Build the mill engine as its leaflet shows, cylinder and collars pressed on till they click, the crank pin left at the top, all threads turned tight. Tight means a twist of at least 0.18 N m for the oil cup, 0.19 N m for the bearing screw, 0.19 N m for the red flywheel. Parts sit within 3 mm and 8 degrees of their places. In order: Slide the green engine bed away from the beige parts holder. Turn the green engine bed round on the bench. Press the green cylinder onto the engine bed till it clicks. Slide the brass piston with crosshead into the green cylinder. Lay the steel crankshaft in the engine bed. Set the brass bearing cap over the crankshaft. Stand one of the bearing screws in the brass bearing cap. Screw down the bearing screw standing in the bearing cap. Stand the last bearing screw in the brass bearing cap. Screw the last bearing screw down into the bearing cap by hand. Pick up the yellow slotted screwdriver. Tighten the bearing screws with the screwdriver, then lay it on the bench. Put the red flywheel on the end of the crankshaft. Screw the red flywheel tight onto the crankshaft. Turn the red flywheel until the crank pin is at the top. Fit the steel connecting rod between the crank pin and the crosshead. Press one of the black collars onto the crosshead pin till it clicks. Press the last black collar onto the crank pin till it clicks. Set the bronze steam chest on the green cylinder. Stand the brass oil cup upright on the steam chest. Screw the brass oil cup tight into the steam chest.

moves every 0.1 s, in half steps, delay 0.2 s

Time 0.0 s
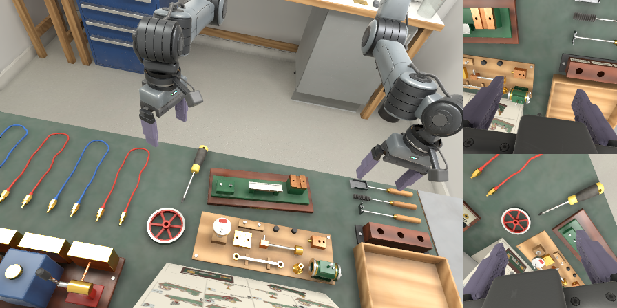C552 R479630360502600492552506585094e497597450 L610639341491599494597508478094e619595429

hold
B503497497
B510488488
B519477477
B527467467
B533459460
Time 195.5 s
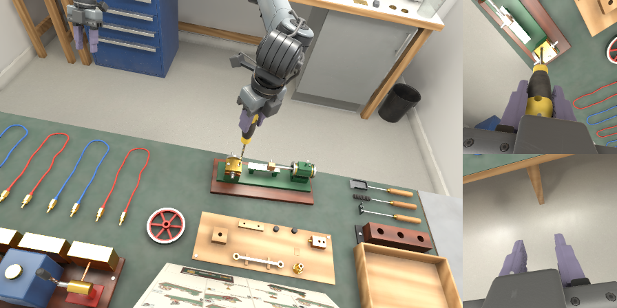C552 R395656467492591459402500519040e406610576 L528629369494599510418501442033e535580452

L499500502
L501500498
L501500498
L499500502
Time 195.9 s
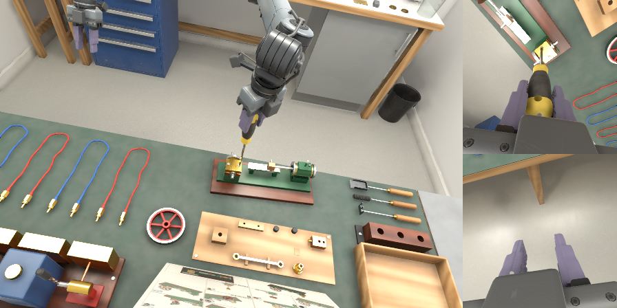C552 R395656467492591459402500519040e406610576 L528629369494599510418501442033e535580452

L499502502
L500504500
L501506498
L500508500
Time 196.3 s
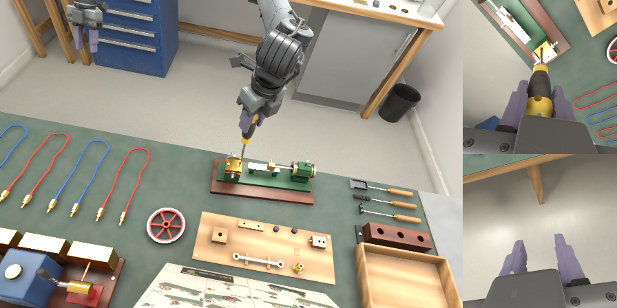C552 R395656467492591459402500519040e406610576 L528629369494599510418501442033e535580452

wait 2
L500504500
L500500500
L500498500
L502496500
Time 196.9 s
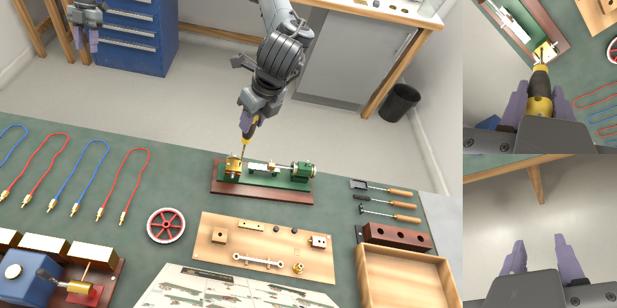C552 R395656467492591459402500518040e406610576 L529629369494599510418501442033e535579451

hold
L500498500
L498500500
hold
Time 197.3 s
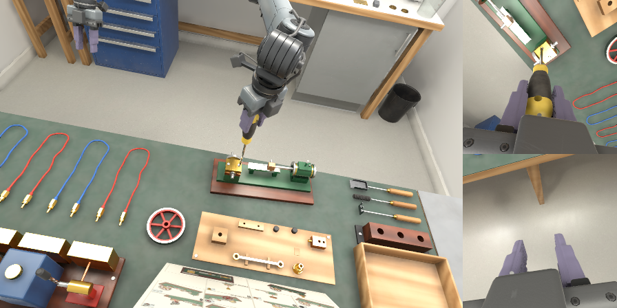C552 R395656467492591459402500519040e406610576 L529629369494599510418501442033e535580452

L500502500
L503500497
L502500500
L499500502
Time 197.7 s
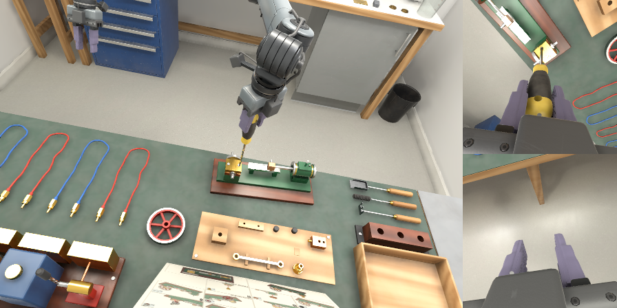C552 R395656467492591459402500519040e406610576 L529629369494599510418501442033e535580452

L498502500
L501500498
L501500498
L499500502
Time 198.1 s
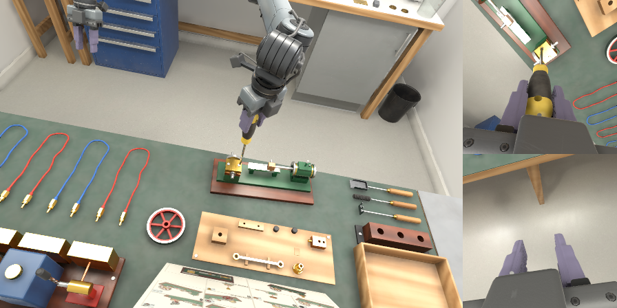C552 R395656467492591459402500519040e406610576 L529629369494599510418501442033e535580452

L499500502
L501500498
L501502498
L499502502
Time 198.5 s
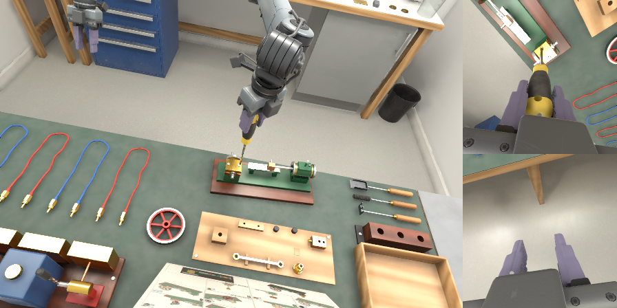C552 R395656467492591459402500519040e406610576 L529629369494599510418501442033e535580452

hold
L500504500
L500506500e505492495
L500508500
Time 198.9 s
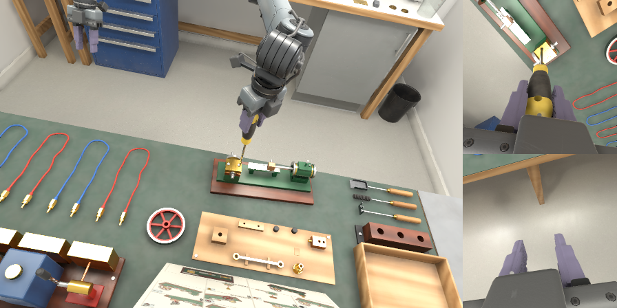C552 R395656467492591459402500519040e406610576 L529629369494599509418501442033e535580452

hold
L500510502
hold
hold
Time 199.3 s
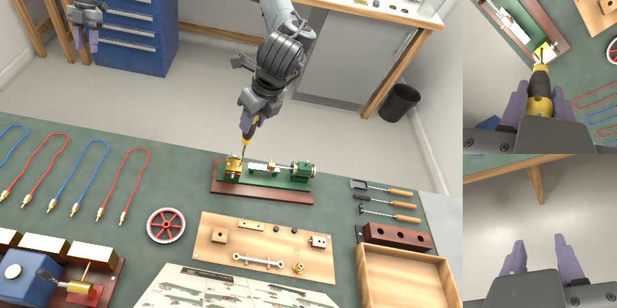C552 R395656467492591459402500518040e406610576 L529629369494599510418501442033e535579451

L499504504
L497500505
L497498503
L498496500
L500496500
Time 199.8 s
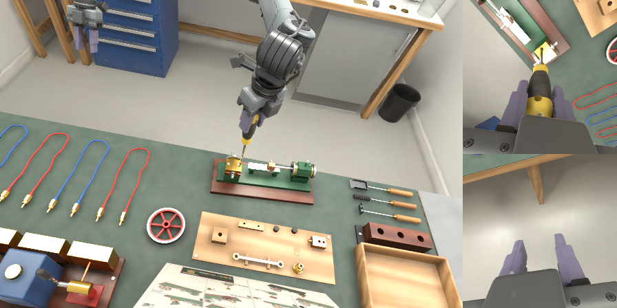C552 R395657467492591459402500518040e406610576 L529629369494599509418501442033e535580452

L500498500
L498502500
hold
L500500500
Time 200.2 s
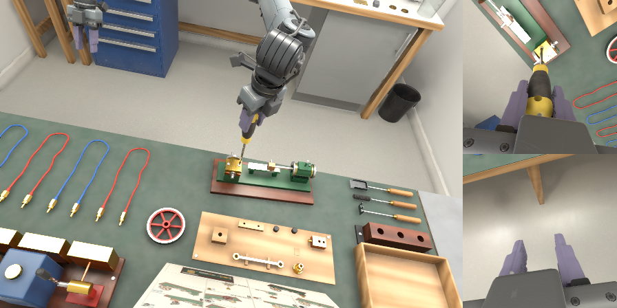C552 R395656467492591459402500519040e406610576 L528629369494599510418501442033e535580452

L503500497
L502500500
L499500502
L498502500
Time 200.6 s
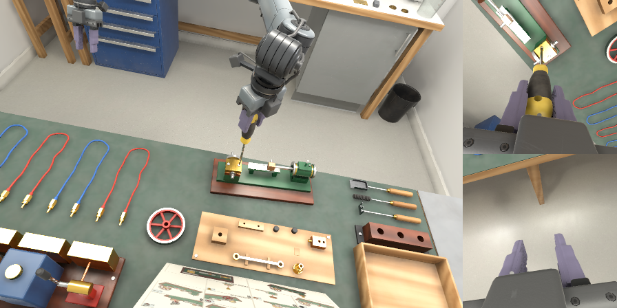C552 R395656467492591459402500519040e406610576 L528629369494599510418501442033e535579451

L501500498
L502498500
L499500502
L500502500
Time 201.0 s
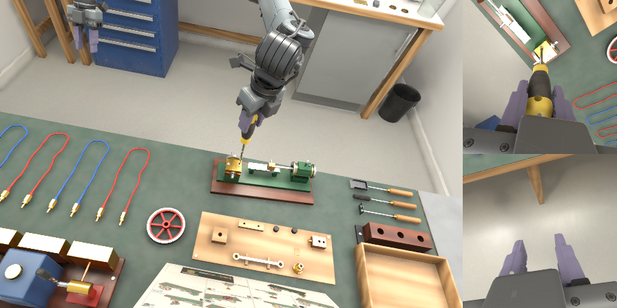C552 R395656467492591459402500519040e406610576 L528630369494599510418501442033e535579451

L503500497
L501498498
L498500500
L499502502498500499500
